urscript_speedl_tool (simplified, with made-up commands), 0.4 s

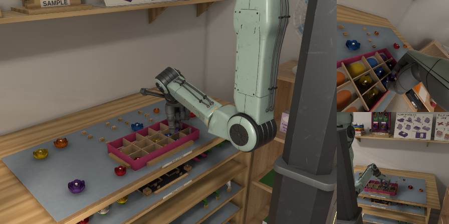R 25 562 1107, -1 100 -1, 37 2 93, 13, tips 20 34 148, 20 79 150, 8 53 82, -13 49 73. Base. Camera 1506, 0 41 91, 100 0 0

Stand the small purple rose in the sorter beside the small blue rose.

speedl(in_tool([-0.069, 0.137, 0.025, -0.01, 0.00, 0.16]), a=5)
rq_move(255)
set_thumb([0.000, 0.000, 0.000])
set_index([0.000, 0.000, 0.000])
set_middle([0.000, 0.000, 0.000])
set_ring([0.000, 0.000, 0.000])
set_base([0.000, 0.000, 0.000])
